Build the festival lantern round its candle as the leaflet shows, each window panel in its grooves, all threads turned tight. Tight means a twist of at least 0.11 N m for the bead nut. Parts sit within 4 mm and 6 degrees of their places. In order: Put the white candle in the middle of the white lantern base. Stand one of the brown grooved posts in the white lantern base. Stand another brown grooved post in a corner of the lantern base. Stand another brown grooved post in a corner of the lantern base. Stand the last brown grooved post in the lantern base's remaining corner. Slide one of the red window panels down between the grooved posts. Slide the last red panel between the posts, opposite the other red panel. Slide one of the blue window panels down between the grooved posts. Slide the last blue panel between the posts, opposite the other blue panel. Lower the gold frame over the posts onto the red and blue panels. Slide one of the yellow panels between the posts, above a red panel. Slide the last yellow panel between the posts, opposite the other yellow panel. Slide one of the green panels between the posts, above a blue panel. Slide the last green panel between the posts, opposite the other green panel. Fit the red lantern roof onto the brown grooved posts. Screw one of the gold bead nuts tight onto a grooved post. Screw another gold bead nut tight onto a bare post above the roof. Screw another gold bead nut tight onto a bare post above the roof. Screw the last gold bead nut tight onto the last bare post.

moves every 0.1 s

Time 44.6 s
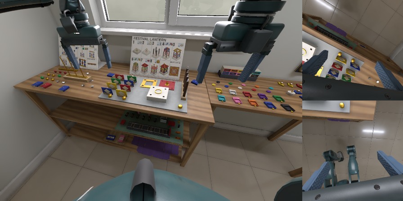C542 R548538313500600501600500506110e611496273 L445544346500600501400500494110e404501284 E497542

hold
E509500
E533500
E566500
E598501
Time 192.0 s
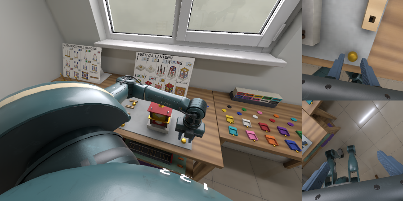C541 R593541246500600501567500426110e600499172 L537627318500600501595500469038e468570347 E548542

L500517500
L500510500500500500462
L500505500
hold
hold
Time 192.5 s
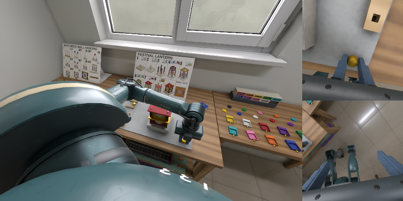C541 R593541246500600501567500426110e600499172 L537632318500600500595500469024e468573346 E548542

L500500500
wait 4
L499492501
L498482501500499500500
L495467504500495500500
L490453507500491500500
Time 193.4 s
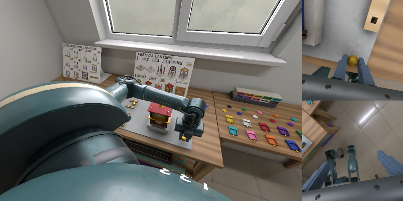C541 R593541246500600501567500426110e600499172 L537627318501600501596500471024e467570348 E548542

L485443510500487500500
L482440512500485501500e485471509
L480442514500484501500e485470507
L480448514499483501500
L480461513499483501500
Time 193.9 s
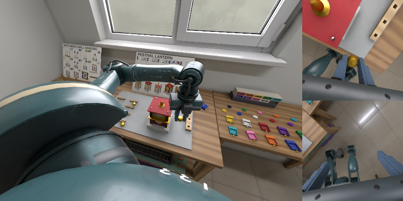C541 R593541246500600501567500426110e600499172 L527594325501600501600499500024e458556352 E548542

L480477513500483500500
L481494512500484500500
L484506511500486500500
L488511508500489501500
L492511505500493501500
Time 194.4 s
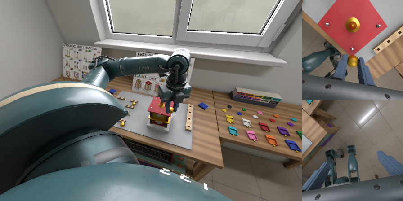C541 R593541246500600501567500426110e600499172 L518590331501600501597499526024e447553351 E548542

hold
L499502501
hold
hold
L500500503
L499501505
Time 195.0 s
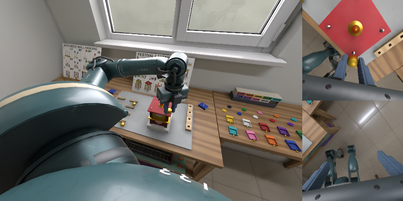C541 R593541246500600501567500426110e600499172 L516592332500600501595500530024e445553350 E548542

L498501506
L498501506
L499502504
L500504501500499499500
L500504500500492499500
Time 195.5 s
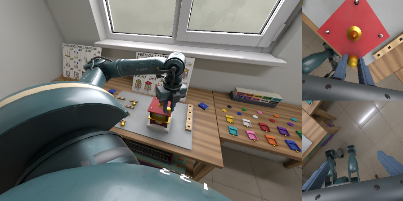C541 R593541246500600501567500426110e600499172 L516593334500600500595499530024e443553350 E548542

L500504500500485500500
L500503500500481500500
L500503500500481500500
L500503500500486500500
L500504500500491500500
